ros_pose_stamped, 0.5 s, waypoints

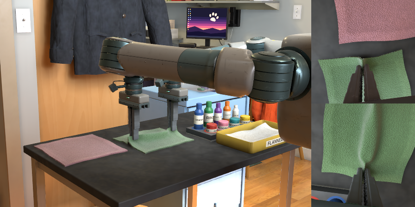R 707 -25 795, 0 0 -100, 100 0 0, 5. L 708 168 794, -1 0 -100, 100 0 -1, 5. Base. Camera -535 1108 1274, 75 -63 -22, -64 -77 1
right_pose: {position: {x: 0.7072, y: -0.0255, z: 0.7947}, orientation: {x: 0.707, y: 0.707, z: 0.000, w: 0.001}}
right_gripper: {position: 0.0049}
left_pose: {position: {x: 0.7079, y: 0.1678, z: 0.7943}, orientation: {x: -0.708, y: -0.707, z: 0.004, w: 0.002}}
left_gripper: {position: 0.0051}
base: {forward: 0.0000, left: 0.0000, turn_left: 0.000}

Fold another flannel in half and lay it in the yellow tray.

right_pose: {position: {x: 0.7060, y: -0.0255, z: 0.8734}, orientation: {x: 0.711, y: 0.704, z: -0.001, w: 0.001}}
right_gripper: {position: 0.0044}
left_pose: {position: {x: 0.7071, y: 0.1681, z: 0.8720}, orientation: {x: -0.711, y: -0.703, z: 0.003, w: 0.001}}
left_gripper: {position: 0.0047}
base: {forward: -0.0001, left: 0.0000, turn_left: 0.000}
